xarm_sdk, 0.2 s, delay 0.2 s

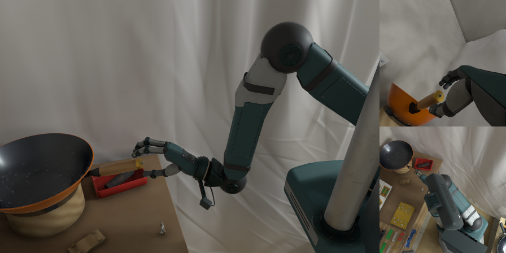R 170 570 997, 19 93 -32, 9 31 95, 52, tips 15 13 125, 24 80 126, 6 81 126. Base. Camera -425 505 1468, 85 -8 -52, -9 -100 1
arm.set_servo_cartesian([170.2, 570.1, 997.0, 108.9, -1.7, 168.0])
arm.set_gripper_position(462)
arm.move_thumb(14.7, 13.1, 124.8)
arm.move_index(23.6, 79.7, 125.5)
arm.move_middle(6.1, 80.8, 125.6)
base.move(0.0, 0.0, 0.0)

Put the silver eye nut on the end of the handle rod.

arm.set_servo_cartesian([162.8, 541.8, 1003.6, 110.7, -1.7, 167.9])
arm.set_gripper_position(464)
arm.move_thumb(14.8, 12.7, 124.8)
arm.move_index(23.5, 79.8, 125.3)
arm.move_middle(6.0, 80.8, 125.6)
base.move(0.1, 0.0, 0.0)
